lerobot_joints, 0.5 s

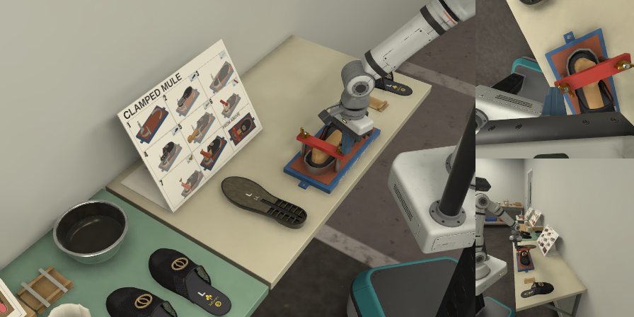R joints -81 7 129 0 44 147, 118 365 121, 0 0 -100, 91 42 0, 0. Torso joints 474. Base. Camera -956 851 1156, 72 -13 -68, -18 -98 0
{"j1.pos": -81.2, "j2.pos": 7.3, "j3.pos": 129.2, "j4.pos": -0.3, "j5.pos": 43.6, "j6.pos": 146.6, "grip.pos": 0, "t1.pos": 474.4, "forward.pos": 0.0, "left.pos": 0.0, "turn_left.pos": 0.0}

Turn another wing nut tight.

{"j1.pos": -77.4, "j2.pos": 11.0, "j3.pos": 124.2, "j4.pos": 0.0, "j5.pos": 44.9, "j6.pos": 142.6, "grip.pos": 0, "t1.pos": 474.4, "forward.pos": -0.1, "left.pos": 0.0, "turn_left.pos": 0.0}
